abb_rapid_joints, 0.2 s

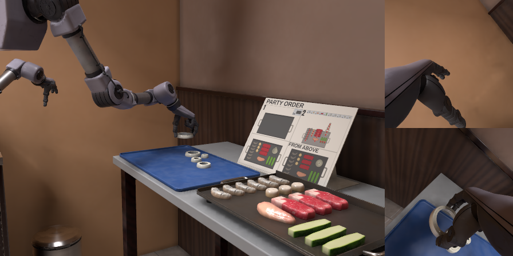R joints 24 11 64 -14 -59 43, 598 -430 940, 0 0 -100, 76 -65 0, 70, tips 15 4 124, 24 89 126, 5 89 126, -12 42 57, -28 39 53. L joints -3 2 125 157 62 -166, 514 238 1088, 39 28 -88, -86 -23 -45, 96, tips 15 12 123, 26 -105 124, 5 -106 125, -16 -106 122, -40 -102 103. Torso joints 622. Base. Camera -969 -1034 1261, 93 33 -17, 34 -94 0
T_ROB_R: MoveAbsJ [24.0,10.9,64.0,-14.3,-59.0,42.6], vmax, fine, tool0;
T_ROB_R: g_MoveTo 69.9;
T_ROB_R: Set_thumb [14.6,3.8,124.4];
T_ROB_R: Set_index [24.3,88.7,125.7];
T_ROB_R: Set_middle [5.0,88.9,125.6];
T_ROB_R: Set_ring [-11.7,42.3,57.4];
T_ROB_R: Set_little [-27.5,39.3,52.7];
T_ROB_L: MoveAbsJ [-3.0,1.9,125.0,156.9,62.0,-165.9], vmax, fine, tool0;
T_ROB_L: g_MoveTo 96.0;
T_ROB_L: Set_thumb [15.0,12.0,123.1];
T_ROB_L: Set_index [25.9,-105.4,124.4];
T_ROB_L: Set_middle [5.0,-106.2,125.3];
T_ROB_L: Set_ring [-16.1,-106.3,121.7];
T_ROB_L: Set_little [-39.7,-102.0,103.2];
Set_torso [621.9];
Set_base [0.0,0.0,0.0];

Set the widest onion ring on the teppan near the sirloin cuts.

T_ROB_R: MoveAbsJ [24.0,11.1,64.1,-14.0,-59.0,42.5], vmax, fine, tool0;
T_ROB_R: g_MoveTo 55.2;
T_ROB_R: Set_thumb [15.6,9.7,125.4];
T_ROB_R: Set_index [24.4,85.7,125.5];
T_ROB_R: Set_middle [5.0,86.0,125.5];
T_ROB_R: Set_ring [-11.5,41.5,58.1];
T_ROB_R: Set_little [-27.1,38.6,53.4];
T_ROB_L: MoveAbsJ [-3.1,1.4,125.0,156.6,61.8,-166.1], vmax, fine, tool0;
Set_base [-7.2,-26.0,-1.7];
